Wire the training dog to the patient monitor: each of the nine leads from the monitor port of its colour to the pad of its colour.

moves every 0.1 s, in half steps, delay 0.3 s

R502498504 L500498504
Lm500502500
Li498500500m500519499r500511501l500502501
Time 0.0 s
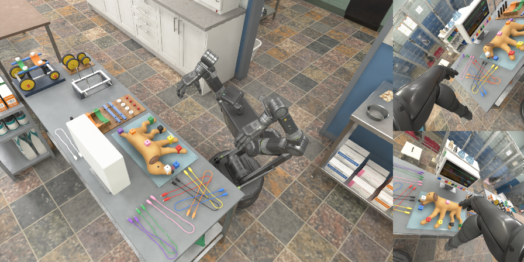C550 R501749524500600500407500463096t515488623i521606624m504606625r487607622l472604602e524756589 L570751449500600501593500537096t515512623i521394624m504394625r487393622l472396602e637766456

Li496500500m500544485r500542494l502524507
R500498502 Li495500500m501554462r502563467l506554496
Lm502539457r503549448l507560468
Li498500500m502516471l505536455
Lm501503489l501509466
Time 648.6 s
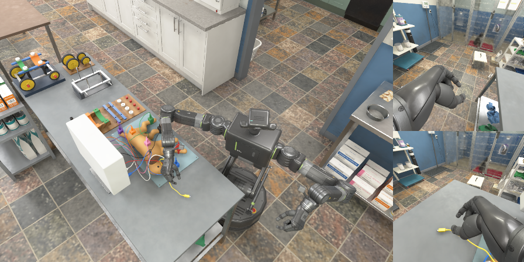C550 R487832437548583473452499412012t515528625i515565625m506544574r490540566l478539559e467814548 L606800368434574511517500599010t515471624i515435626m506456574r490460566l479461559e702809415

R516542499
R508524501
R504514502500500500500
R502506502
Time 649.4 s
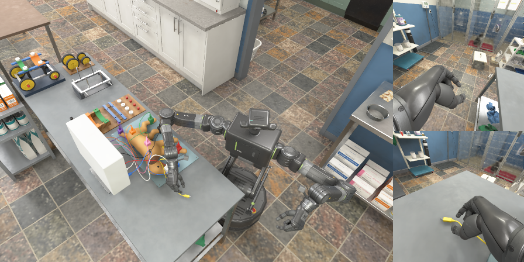C550 R493850435547586482465500406012t515528625i515565625m506544574r490540566l478539559e466818545 L606800368434574511517500599010t515471624i515435626m506456574r490460566l479461559e702809415

R536530468
R534538470500502498500e494512464
R517532487
R504520498
R502514504
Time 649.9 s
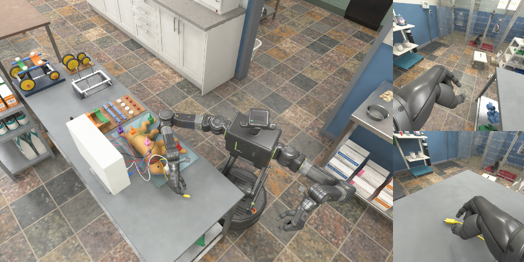C550 R497854432548586482464500407012t515528625i515565625m506544574r490540566l478539559e465820541 L606800368434574511517500599010t515471624i515435626m506456574r490460566l479461559e702809415

hold
hold
R500498500
hold
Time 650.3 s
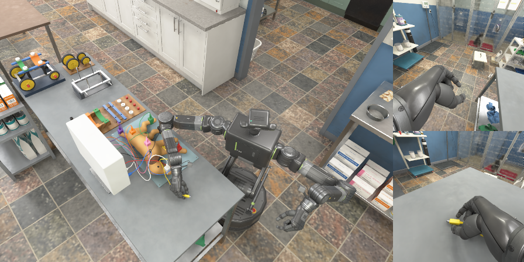C550 R499859430548586481463500407012t515528625i515565625m506544574r490540566l478539559e465821539 L606800368434574511517500599010t515471624i515435626m506456574r490460566l479461559e702809415

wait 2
Rt500506500i500495500
hold
Rt499506500i500495500
Rt500506500i501495500
Rt500506500i501495500
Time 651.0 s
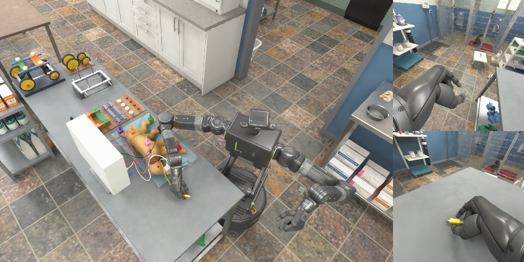C550 R499859430548586481463500407010t515529625i515564625m506544574r490540566l478539559e465821539 L606800368434574511517500599010t515471624i515435626m506456574r490460566l479461559e702809415

Rt501506498i501494498
Rt501515494i502485494m500500497r500500498l501501498
R502496502t502522490i504478490r500500497
R504484500t501515494i502487495m500500497l501501497
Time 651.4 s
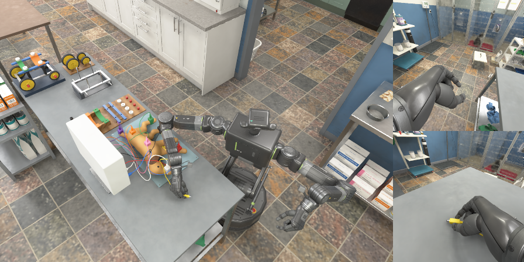C550 R499859430548586481463500407002t515535625i516560626m506544574r490540566l478539559e465821539 L606800368434574511517500599010t515471624i515435626m506456574r490460566l479461559e702809415

R506468496t501511496i500490496m500500497r500500497
R515450489498502498500m500500497r500500497l500500498
R529436480496504494500m500500497r500500497l500500498
R546430467493506492500m500500497r500500497l500500498
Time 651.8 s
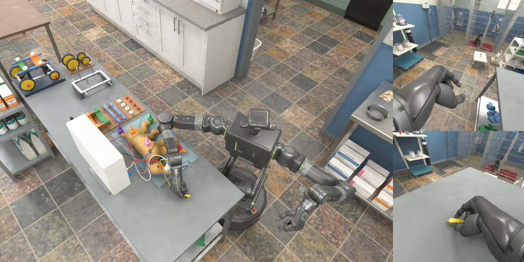C550 R499858430548586481463500407000t515536624i519558625m506544571r490540563l479540557e465821539 L606800368434574511517500599010t515471624i515435626m506456574r490460566l479461559e702809414

R559432456492508493500
R557444456490508493500t502511497m500500497r499501497l500501498
R548458463492506493500
R542464467492506493500m500500497l500501498e501492456
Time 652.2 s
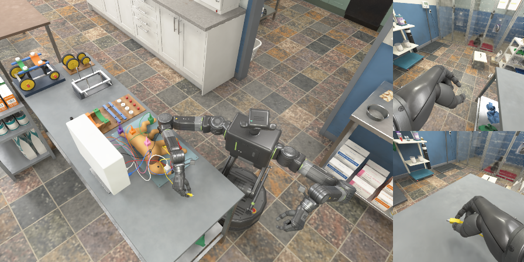C550 R504847426550584478461499408001t515536624i516559625m506544568r491540560l479540554e464820533 L606800368434574511517500599010t515471624i515435626m506456574r490460566l479461559e702809415

R542462469492506493500m500501498r500501499l500501499
R542448473489508491500
R541434477487510487500
R529416488485512485500m500500499r500501499
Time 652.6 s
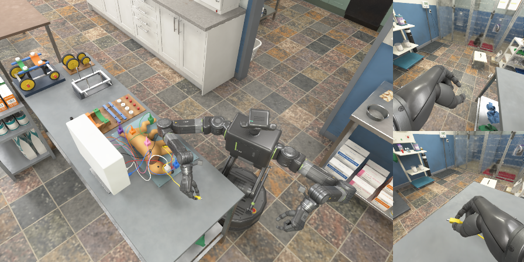C550 R515838417553580471456496410001t516535624i516559625m506544565r490541557l478541552e464819522 L606800368434574511517500599010t515471624i515435626m506456574r490460566l479461559e702809415

R514410503487512487500
R505402512487510487500
R501396514489510485500
R501394512489510485500e500464498
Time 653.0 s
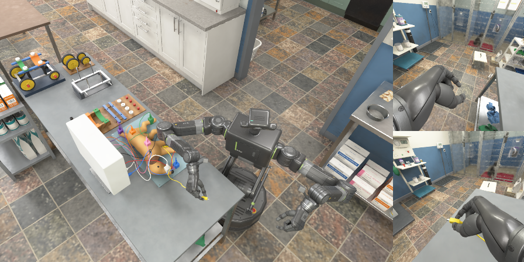C550 R523825412557572461450492414001t516535624i516559625m506545563r490542556l478542551e465817515 L606800368434574511517500599010t515471624i515435626m506456574r490460566l479461559e702809415

R501392512487510487500e502460496
R501390514487510487500
R501390516487512487500
R501392518485512489500
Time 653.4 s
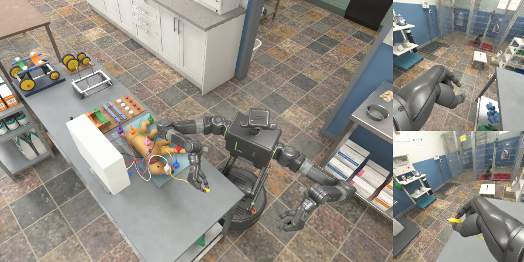C550 R523805413560563451443491418001t516535624i516559625m507545562r490542556l478542551e465811514 L606800368434574511517500599010t515471624i515435626m506456574r490460566l479461559e702809415

R503398518483512491500
R500400526479514491500
R496406534478516493500
R489408549474518496500
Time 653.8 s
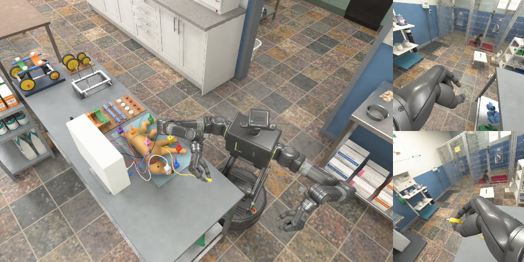C550 R524785415561554442437490423001t516535624i516559625m507545562r490542556l478542551e466803513 L606800368434574511517500599010t515471624i515435626m506456574r490460566l479461559e702809415

R486414555474518498500e502470532
R489444541482512499500e502480526
R495476520
hold
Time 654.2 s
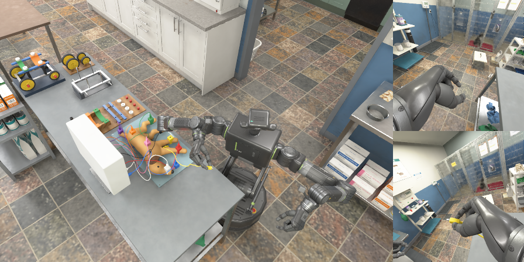C550 R523763421556540428428481434001t516535624i516559625m507545562r490542556l478542551e466797514 L606800368434574511517500599010t515471624i515435626m506456574r490460566l479461559e702809415

hold
hold
hold
hold
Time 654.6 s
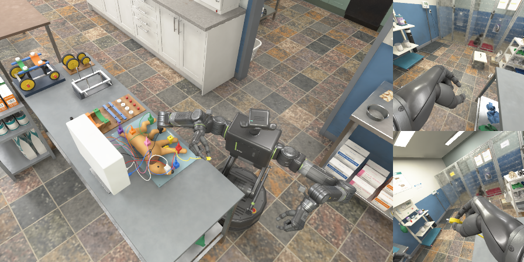C550 R521756426552534422424476439001t516535624i516559625m507545562r490542556l478542551e466795517 L606800368434574511517500599010t515471624i515435626m506456574r490460566l479461559e702809414

R500498504
hold
hold
R488466535488510501500
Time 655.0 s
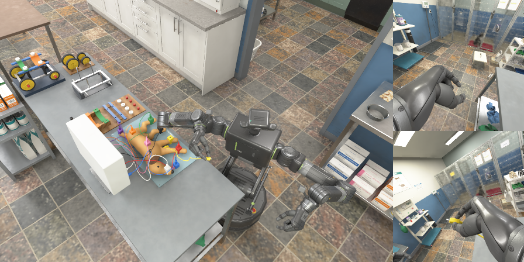C550 R521756426552534422424477439001t516535624i516559625m507545562r490542556l478542551e466795517 L606800368434574511517500599010t515471624i515435626m506456574r490460566l479461559e702809414

R478434566476518502500
R475428574474520502500
R480446559478516501500
R481456547482512501500
R481458543484510501500
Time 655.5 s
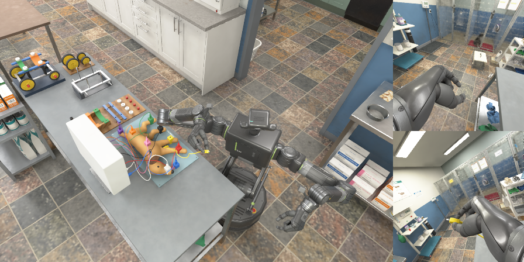C550 R518748433546526415420470448001t516535624i516559625m507545562r490542556l478542551e466794521 L606800368434574511517500599010t515471624i515435626m506456574r490460566l479461559e702809414

R481458545484510501500
R481460547484512501500
R481460547484512501500
R479456547482512501500
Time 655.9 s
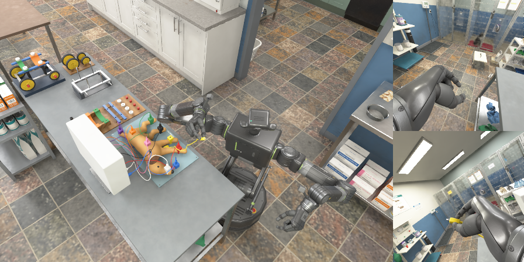C550 R514739443538516409416464459001t516535624i516559625m507545562r490542556l478542551e466793527 L606800368434574511517500599010t515471624i515435626m506456574r490460566l479461559e702809414

R472448556480514501500
R462436569476516502500
R457432577474518500500
R453436577474518500500e505504540
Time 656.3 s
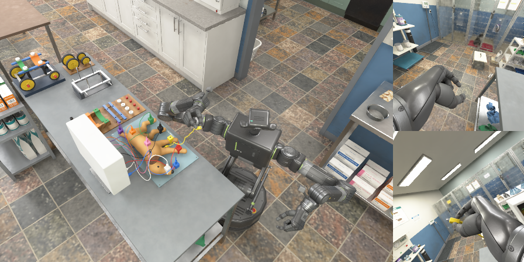C550 R509730452530505405413459471001t516535624i516559625m507545562r490542556l478542551e467793532 L606800368434574511517500599010t515471624i515435626m506456574r490460566l479461559e702809414

R451442577474518500500
R447444578474516502500
R445446578476516502500
R445448576476516500500
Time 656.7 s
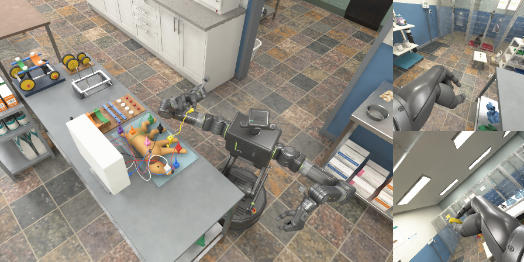C550 R500717466518488402411456489001t516535624i516559625m507545562r490542556l478542551e467793538 L606800368434574511517500599010t515471624i515435626m506456574r490460566l479461559e702809414

R449446571478516499500
R452444565480514499500
R459440555484510499500
R467434542486508501500
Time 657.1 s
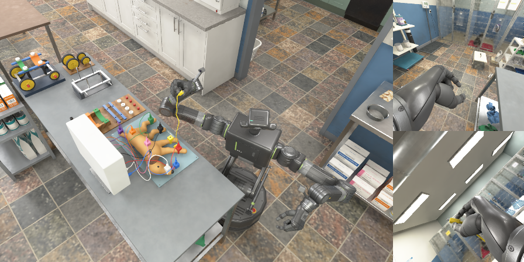C550 R488706481507472404411455506001t516535624i516559625m507545562r490542556l478542551e468796545 L606800368434574511517500599010t515471624i515435626m506456574r490460566l479461559e702809415

R474422532488508501500t501513496i502489496r500501500
R480408525490506501500t501515495i502486495e509442459
R485398521492506499500t502518494i503484494
R487396519t502520492i503481492
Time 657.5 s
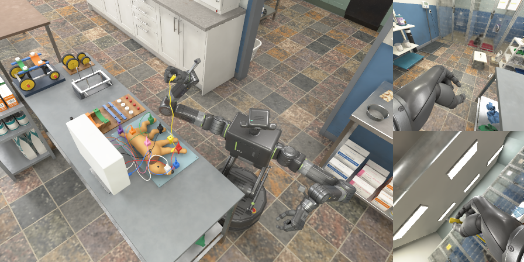C550 R480693492501462407412456517001t516535624i516559625m507545562r490542556l478542551e468794545 L606800368434574511517500599010t515471624i515435626m506456574r490460566l479461559e702809415

R491408513496504500500t502522491i503479491
R494424506496502500500t502524490i504477490
R505446492498498500500
R516464473502492498500
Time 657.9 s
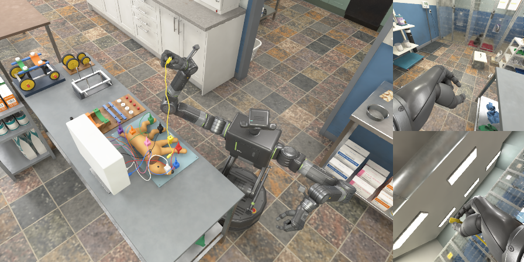C550 R476673496498459409412457522000t516536624i516558625m507545562r490543556l478542551e471780536 L606800368434574511517500599010t515471624i515435626m506456574r490460566l479461559e702809415

R531474448508484497500
R543478427510476497500
R543482425510476497500
R538488435510480497500t502517494i502483494
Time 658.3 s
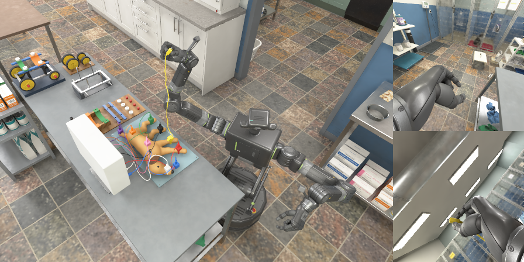C550 R478663492500459409411457519000t516537624i517558625m507545562r490543556l478542551e476770530 L606800368434574511517500599010t515471624i515435626m506456574r490460566l479461559e702809415

R531490446508484497500t501510497i501490497
R531492446508482497500
R538492429510478497500
R546494413514472495500i501489496
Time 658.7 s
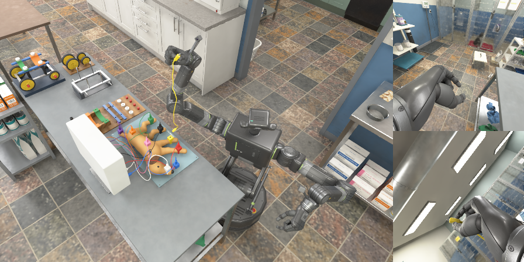C550 R487660478514466407409458502000t516536624i516559625m507545562r490543556l478542551e480764523 L606800368434574511517500599010t515471624i515435626m506456574r490460566l479461559e702809415

R548498403514472495500
R542502407512474497500
R536512409512474497500
R534520412512474497500
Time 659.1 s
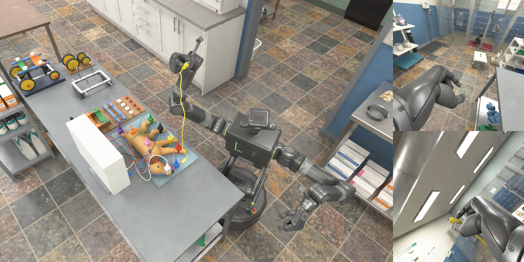C550 R494660465526471408409461486001t516536624i516559625m507545562r490543556l478542551e485760515 L606800368434574511517500599010t515471624i515435626m506456574r490460566l479461559e702809415

R532528410512474495500
R532532408512474495500
R532540406512474497500
R530542410512476497500
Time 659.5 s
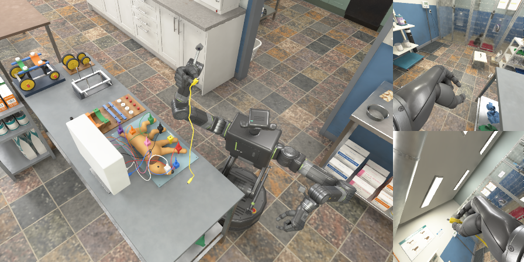C550 R504663443544480413413465464001t516536624i516559625m507545562r490543556l478542551e489759506 L606800368434574511517500599010t515471624i515435626m506456574r490460566l479461559e702809414

R516528445508484497500
R505508482
Rt501512496i502488496
R499498508t501511496i502490496
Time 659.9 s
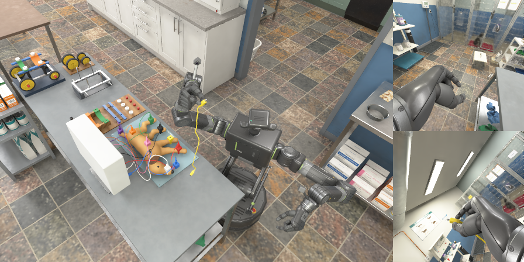C550 R511671424558485420420471447001t516536624i516559625m507545562r490543556l478542551e490762496 L606800368434574511517500599010t515471624i515435626m506456574r490460566l479461559e702809415

hold
hold
hold
hold
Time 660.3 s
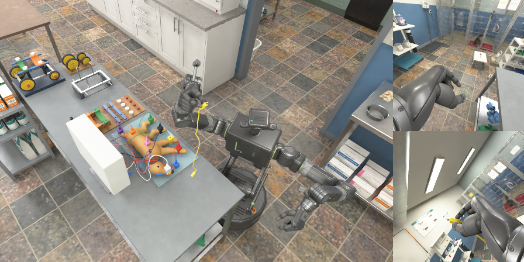C550 R511672424559485421421472446001t516536624i516559625m507545562r490543556l478542551e491762494 L606800368434574511517500599010t515471624i515435626m506456574r490460566l479461559e702809415

hold
hold
hold
hold
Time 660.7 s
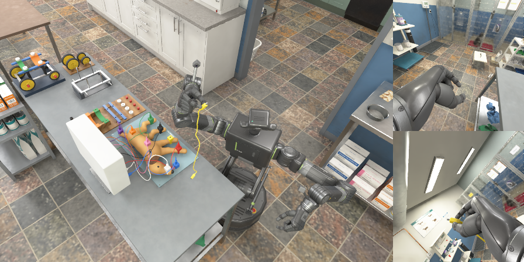C550 R511672423559486421421472446001t516536624i516559625m507545562r490543556l478542551e491762494 L606800368434574511517500599010t515471624i515435626m506456574r490460566l479461559e702809415

hold
hold
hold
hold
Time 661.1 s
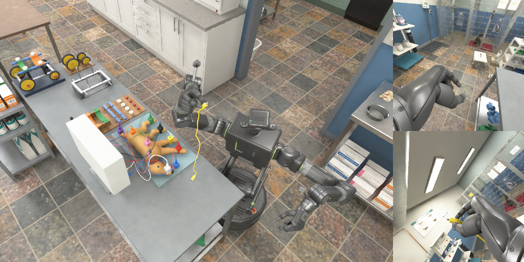C550 R511672423559486421421472446001t516536624i516559625m507545562r490543556l478542551e491762494 L606800368434574511517500599010t515471624i515435626m506456574r490460566l479461559e702809415

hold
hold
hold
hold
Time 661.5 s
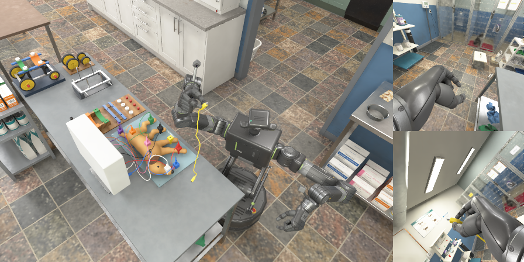C550 R511672423559486421421472446001t516536624i516559625m507545562r490543556l478542551e491762494 L606800368434574511517500599010t515471624i515435626m506456574r490460566l479461559e702809415

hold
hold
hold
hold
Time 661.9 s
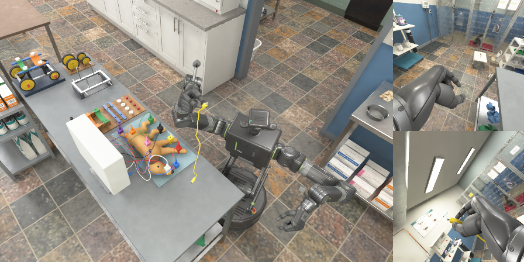C550 R511672423559486421421472446001t516536624i516559625m507545562r490543556l478542551e491762494 L606800368434574511517500599010t515471624i515435626m506456574r490460566l479461559e702809415

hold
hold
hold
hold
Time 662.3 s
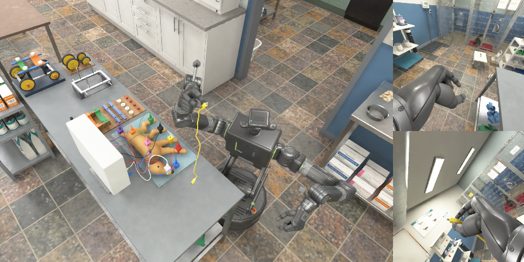C550 R511672423559486421421472446001t516536624i516559625m507545562r490543556l478542551e491762494 L606800368434574511517500599010t515471624i515435626m506456574r490460566l479461559e702809415

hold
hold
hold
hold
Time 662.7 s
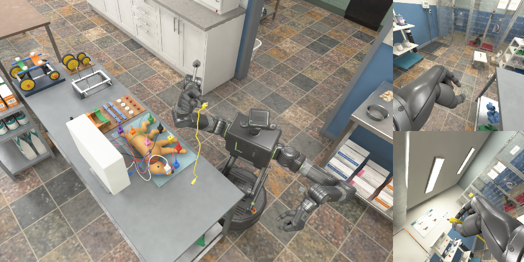C550 R511672423559486421421472446001t516536624i516559625m507545562r490543556l478542551e491762494 L606800368434574511517500599010t515471624i515435626m506456574r490460566l479461559e702809415

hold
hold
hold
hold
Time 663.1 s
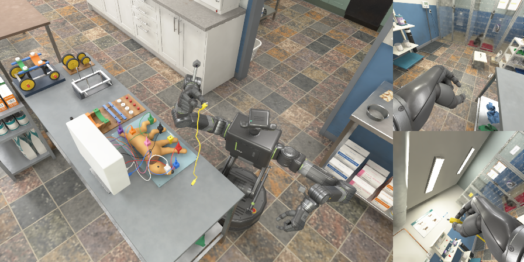C550 R511672423559486421421472446001t516536624i516559625m507545562r490543556l478542551e491762494 L606800368434574511517500599010t515471624i515435626m506456574r490460566l479461559e702809415

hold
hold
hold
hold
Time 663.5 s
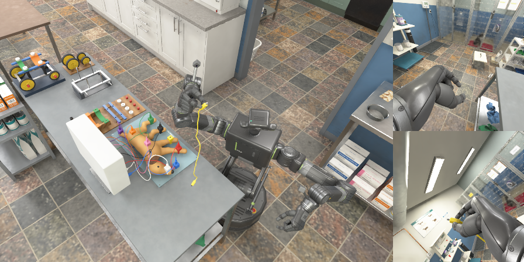C550 R511672423559486421421472446001t516536624i516559625m507545562r490543556l478542551e491762494 L606800368434574511517500599010t515471624i515435626m506456574r490460566l479461559e702809415

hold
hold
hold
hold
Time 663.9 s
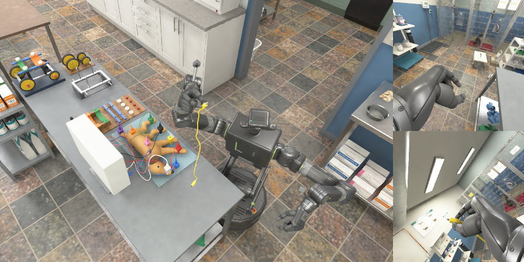C550 R511672423559486421421472446001t516536624i516559625m507545562r490543556l478542551e491762494 L606800368434574511517500599010t515471624i515435626m506456574r490460566l479461559e702809415

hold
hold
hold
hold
